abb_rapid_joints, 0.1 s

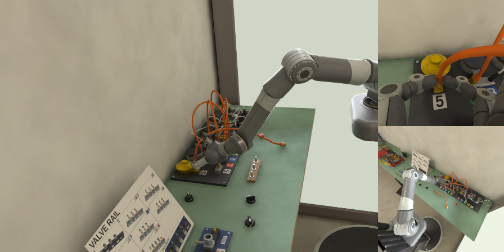R joints -36 65 -18 90 62 -34 85, 821 166 73, 83 -19 -53, -21 -98 3, 9, tips 0 -20 159, 30 126 156, 0 12 161, -30 126 155. Torso joints 879. Base. Camera 277 1547 1019, 33 -83 -46, -94 -31 -12
MoveAbsJ [-35.7,65.2,-17.7,90.1,62.4,-33.9,85.3], vmax, fine, tool0;
g_MoveTo 9.1;
Set_thumb [0.0,-19.9,158.7];
Set_index [30.3,126.3,155.5];
Set_middle [0.0,12.4,161.4];
Set_ring [-30.3,125.9,155.2];
Set_torso [878.7];
Set_base [0.0,0.0,0.0];

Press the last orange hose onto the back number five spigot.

MoveAbsJ [-35.3,65.9,-17.4,89.6,61.7,-34.3,86.0], vmax, fine, tool0;
g_MoveTo 0.0;
Set_thumb [0.0,6.7,138.2];
Set_index [30.3,126.6,155.2];
Set_middle [0.0,-26.8,126.6];
Set_ring [-30.3,125.6,155.7];
Set_base [0.2,0.0,0.0];
